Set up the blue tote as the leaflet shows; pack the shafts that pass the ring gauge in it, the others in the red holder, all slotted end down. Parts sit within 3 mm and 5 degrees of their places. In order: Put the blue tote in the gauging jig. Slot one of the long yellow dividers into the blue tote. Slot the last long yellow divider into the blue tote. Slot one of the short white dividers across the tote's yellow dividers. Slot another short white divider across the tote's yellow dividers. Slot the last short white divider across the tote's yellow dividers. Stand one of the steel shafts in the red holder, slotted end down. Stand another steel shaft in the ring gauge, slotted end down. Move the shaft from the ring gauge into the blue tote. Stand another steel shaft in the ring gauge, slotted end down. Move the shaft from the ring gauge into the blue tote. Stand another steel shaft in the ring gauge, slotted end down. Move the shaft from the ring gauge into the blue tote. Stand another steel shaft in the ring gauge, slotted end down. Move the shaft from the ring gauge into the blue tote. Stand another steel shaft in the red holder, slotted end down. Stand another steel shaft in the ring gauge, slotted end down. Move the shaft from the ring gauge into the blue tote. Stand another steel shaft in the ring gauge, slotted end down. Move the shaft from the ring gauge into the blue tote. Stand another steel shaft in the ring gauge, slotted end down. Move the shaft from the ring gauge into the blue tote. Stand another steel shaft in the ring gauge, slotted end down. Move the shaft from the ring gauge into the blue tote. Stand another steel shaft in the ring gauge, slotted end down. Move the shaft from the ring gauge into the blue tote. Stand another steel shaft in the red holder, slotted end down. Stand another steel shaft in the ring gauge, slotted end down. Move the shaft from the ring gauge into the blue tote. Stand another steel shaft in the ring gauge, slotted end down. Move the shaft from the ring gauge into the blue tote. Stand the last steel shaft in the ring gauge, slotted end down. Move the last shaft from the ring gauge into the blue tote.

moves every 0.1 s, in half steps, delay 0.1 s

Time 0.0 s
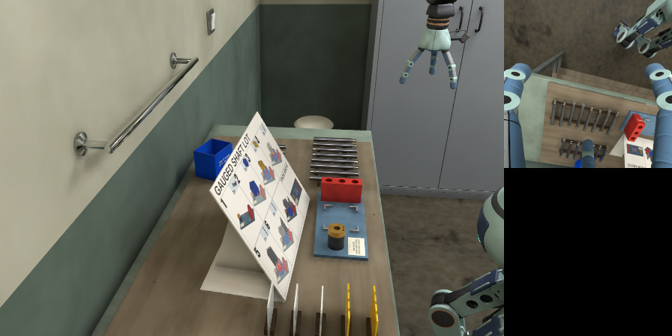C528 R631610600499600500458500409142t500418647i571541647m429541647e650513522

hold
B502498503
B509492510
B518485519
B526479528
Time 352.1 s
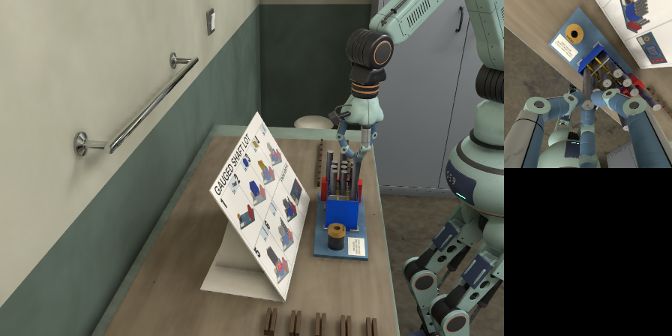C528 R559627504498600501490499600009t500487645i511506646m489506646e626523543

R500552500
R501528501
R501510501
hold
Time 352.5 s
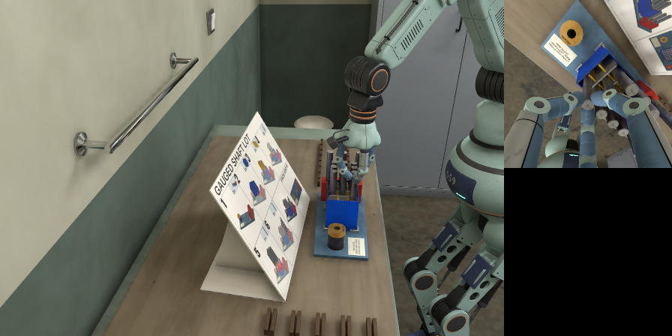C528 R559640504497600501490499600009t500487645i511506646m489506646e622527540

hold
Rt500500498i492496495m506496497
Rt500491500i506503499m501500500
Rt500491499
Rt500491499i505505499m501501500
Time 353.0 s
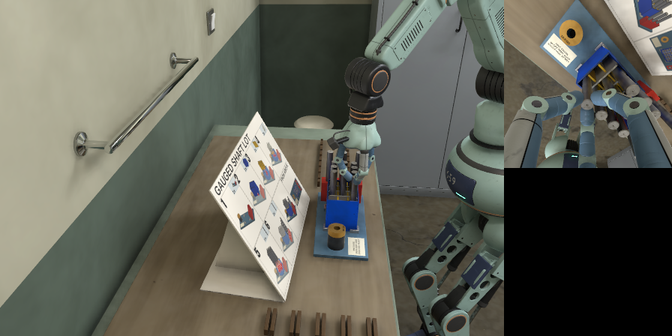C528 R559640504497600501490499600013t500484645i512506645m488505646e622527540

R500502500t500499501i504504501
Rt500503501i501501501
Ri500499502
Rt500503501i499499501
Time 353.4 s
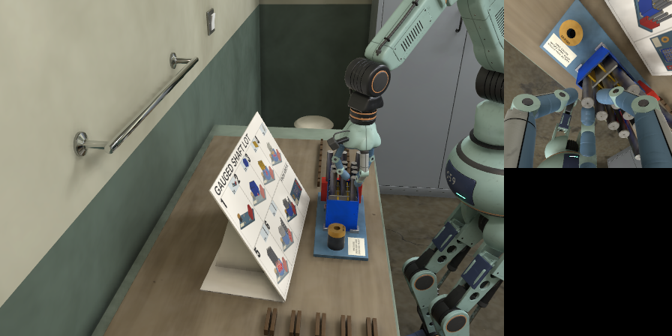C528 R559640504497600501490499600020t500478646i518511645m489506646e622527540

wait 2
Rt500501500
hold
R500496500t500495500i504502500m490506500
R500474500t500493500i505503500m489506500
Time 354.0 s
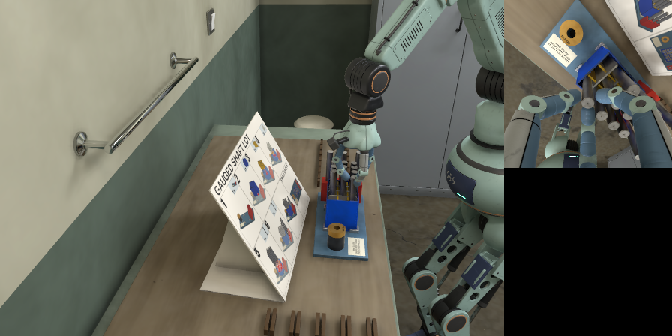C528 R559640504497600501490499600017t500482646i517510646m489506646e622527540

R499452501
R489444514500502500500
R475448534499504499500
R456464564499506499500
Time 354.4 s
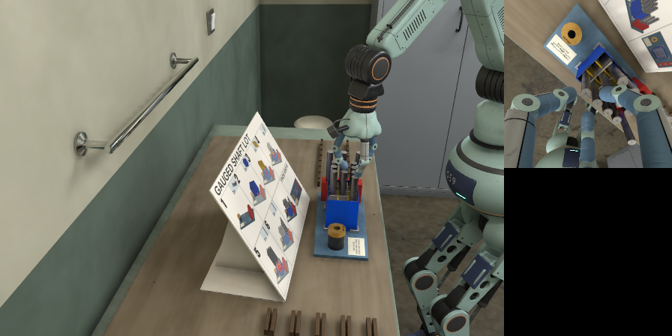C528 R558632505497600501491499600033t500475646i522512646m479512646e625524542

R441480588500508500500
R435494599501510499500
R434500603501510499500
R437504606501510499500
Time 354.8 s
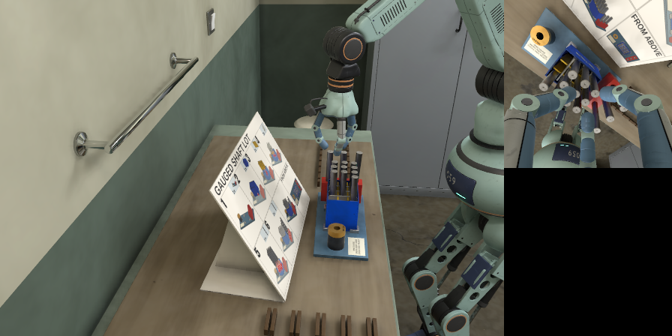C528 R547626523498600500497500600034t500475646i522513646m478512646e621525549

R439504606500510500500
R438508608500510500500
R437512603501508501500
R432520599503508500500
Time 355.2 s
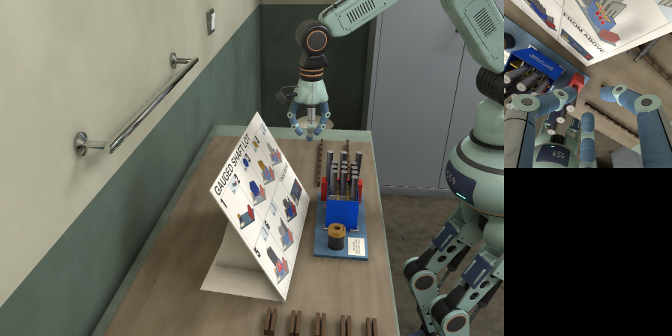C528 R533627546499600499504501600034t500475646i522513646m478512646e613530556

R427528594501510499500
R424544582500510500500
R421558568501508501500
R420574553501506501500
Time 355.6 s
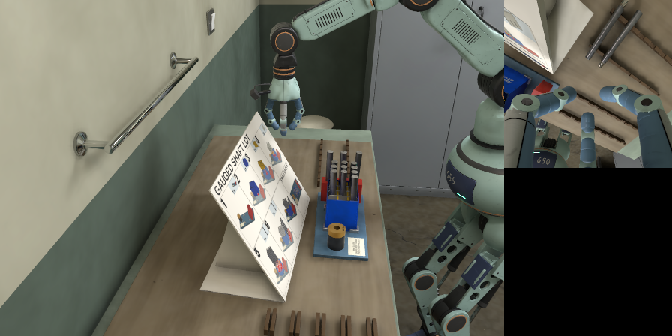C528 R517634566500600499511501599034t500475646i522513646m478512646e599542564

R421584540501506501500
R432594528
R446596517501502501500
R466582506
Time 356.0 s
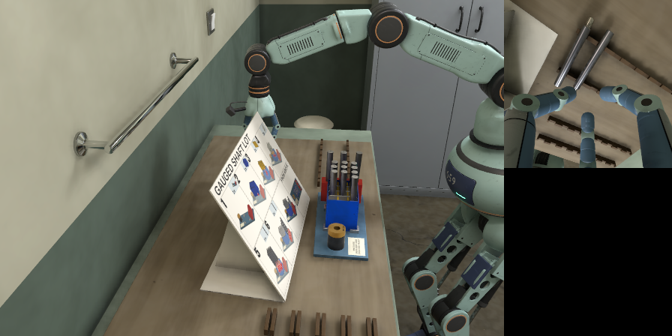C528 R501651576501600500515500599034t500475646i522513646m478512646e584567569

R484560499500502503500
R496532496
hold
hold
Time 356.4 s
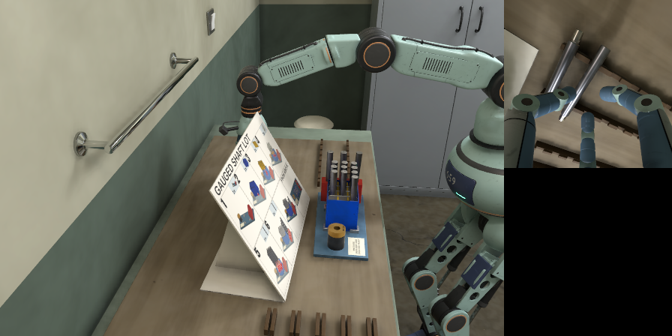C528 R496665577501600500516500599034t500475646i522513646m478512646e580580570

hold
hold
R501518499
R503538497
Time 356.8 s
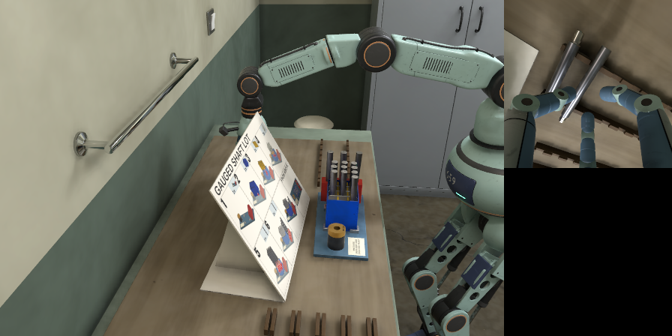C528 R496665577500600500516500599034t500475646i522513646m478512646e580580570

R501544499
R500538500
R500522500
hold
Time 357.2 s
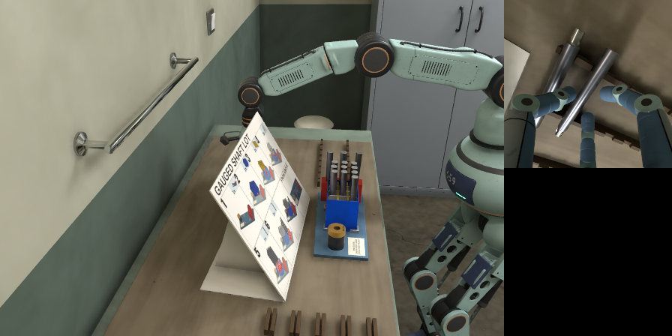C528 R497673577500600500516500599034t500475646i522513646m478512646e579584570

hold
R500502500t500505500i496498500m504498500
R499502501
Rt500505500i496498500
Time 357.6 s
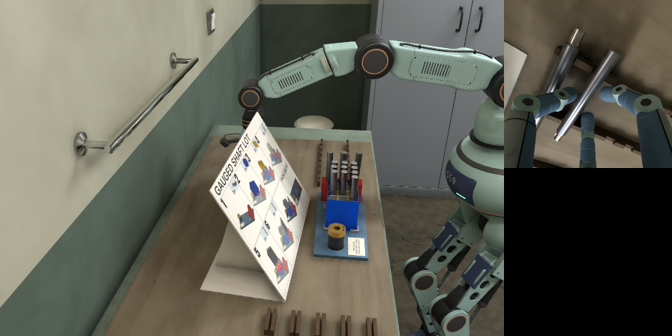C528 R497674577500600500516500599030t500477647i521512646m480511646e579584570

Rt500499500i496498500m504498500
Ri496498500m504498500
Ri496498500
Ri496497500m504498500
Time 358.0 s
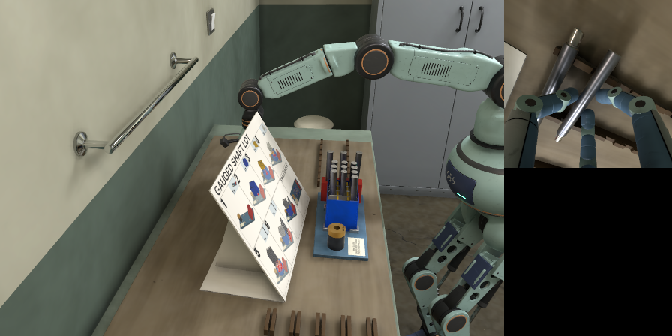C528 R497674577500600500516500599023t500477647i516510646m484509646e579585570

Ri496497500m504498500
Ri496497500m504498500
Ri496497500m504497500
Ri495497500m504497500
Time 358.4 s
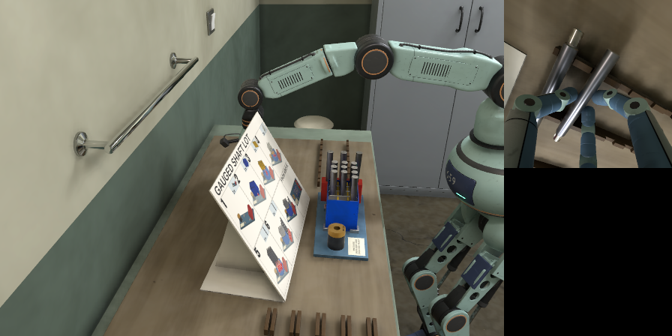C528 R497674577500600500516500599018t500477647i512507647m488507647e579585570

Ri495497500m502498500
Ri495497500m499500500
Ri498498499m501499500
Rt500511496i489492492m512492493
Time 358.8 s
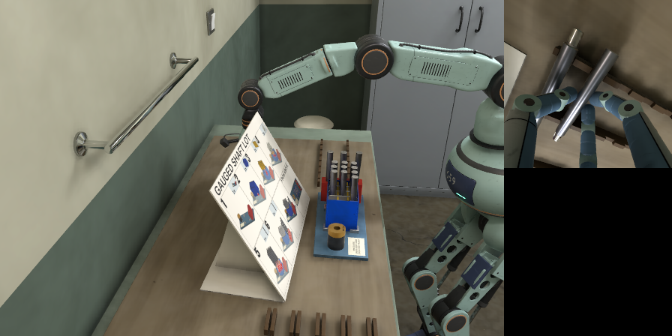C528 R496674577500600500516500599014t500476647i508506648m490506647e579585570

Rt500520491i479486483m523486484
Rt500526486i473483476m528483477
Rt500525487
Ri474484477
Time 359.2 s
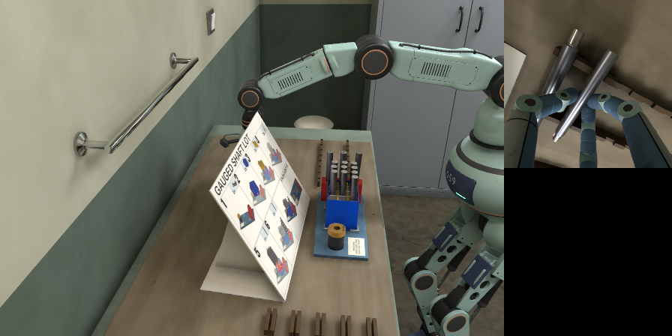C528 R496674577500600500516500599007t500478646i505504645m495504645e579585570

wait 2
R500496500
R500474500
R501452501
R513444501499502501500
R527448501496504504500
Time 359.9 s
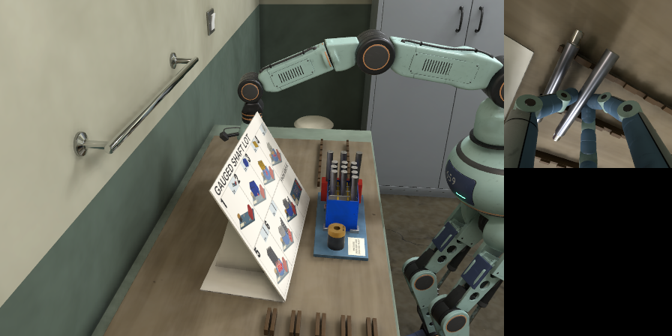C528 R497668577500600500517500599007t500478646i505504645m495504645e580581570

R547458501492508509500
R565470500489512514500
R576478494489516520500
R581480484490518527500
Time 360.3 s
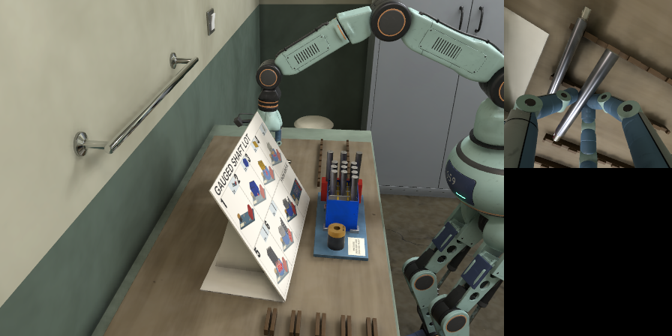C528 R507660577490599494523508597007t500478646i505504645m495504645e588560571

R578474467494520534500
R569466453499520538500
R555452433504516544500
R539440421509510548500
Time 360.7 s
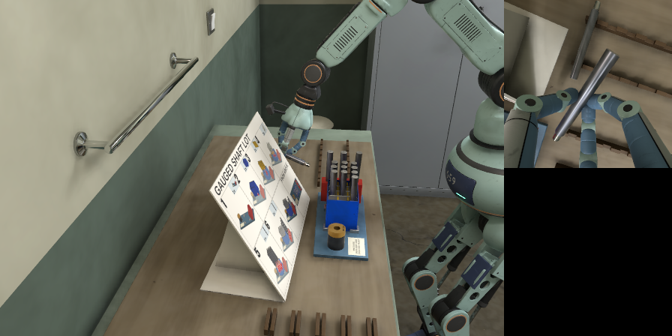C528 R522653569463593495534519592007t500478646i505504645m494504645e605536567

R521432408507504549500
R508430404509502548500
R500432404510502547500
R497436401510500544500
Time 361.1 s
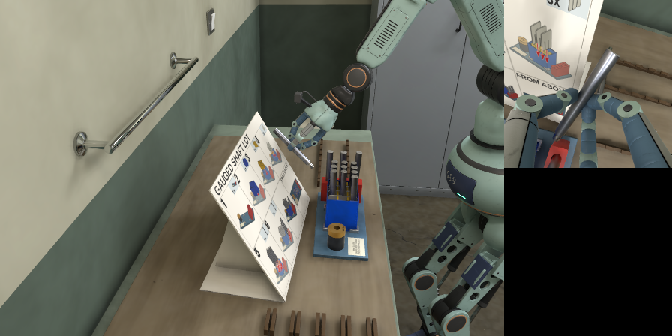C528 R525638549432573502529524593007t500478646i505504645m494504645e620524557

R497440395510498544500
R500444393509500545500
R507454388510502544500
R518468385511502542500
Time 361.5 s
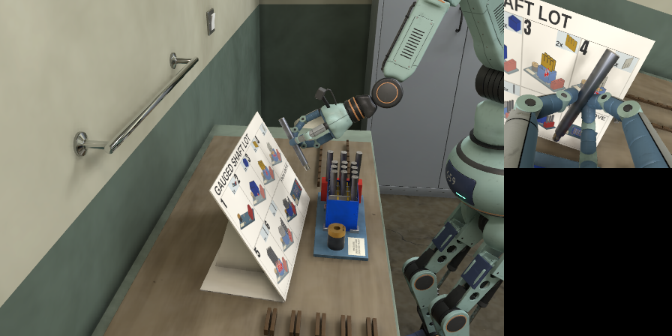C528 R525625526412546507521526594007t500478646i505504645m494504645e624523547

R535488388517502540500
R551510392521504538500
R562534404523504534500
R569554416526502528500
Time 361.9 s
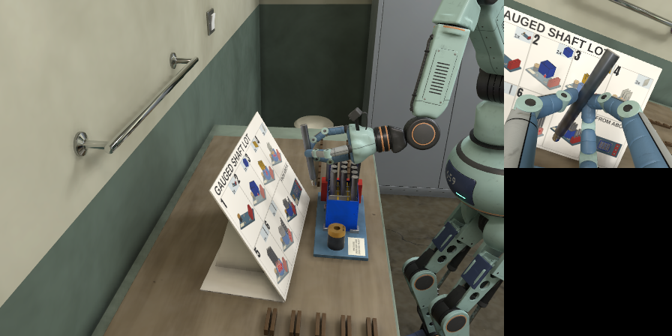C528 R533623503403518514517518597007t500478646i505504645m494504645e621532528

R566568433527502521500
R558576450524500515500
R537570472517500508500
R517554489510500504500
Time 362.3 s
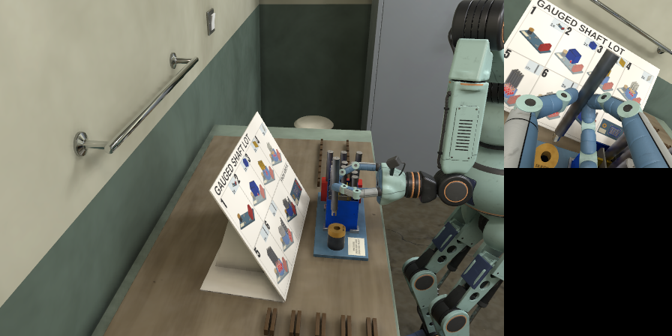C528 R547638489401502516516502599007t500478646i505504645m494504645e619552505

R504530499
hold
hold
hold
R500502503499500499500
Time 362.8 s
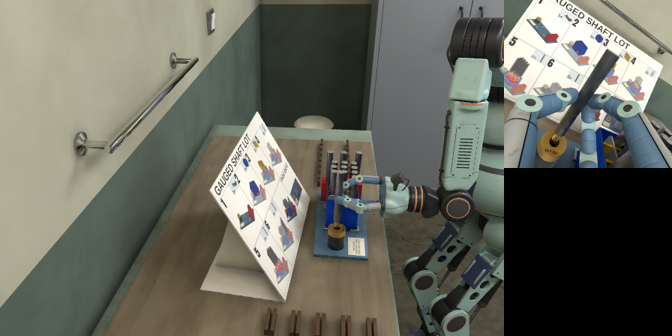C528 R548644489401500517517500599007t500478646i505504645m494504645e618560500

R500504503500500497500
R501510501500500497500
R500514500
R500510500
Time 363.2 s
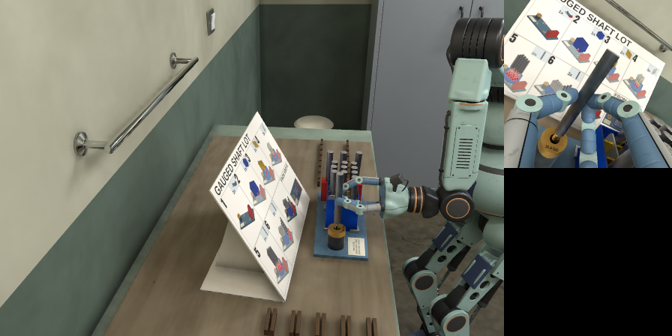C528 R548645489401502517517500599007t500478646i505504645m494504645e618560500

hold
hold
R500506500500500506500
R501514499501500510500
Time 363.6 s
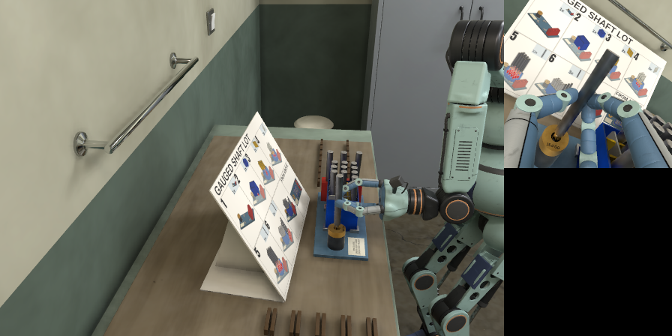C528 R548646489401501517517500599007t500478646i505504645m494504645e617561500

R501514499501500510500
R503512500501500507500
R506510500501500510500
R508506497501500513500
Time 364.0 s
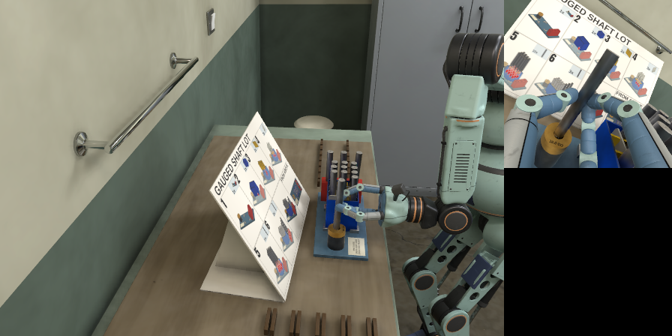C528 R549649489402494517517500599007t500478646i505504645m494504645e616567497

R511506497501500513500
R510506499501500510500
R507506499501500507500
R504502499501500504500
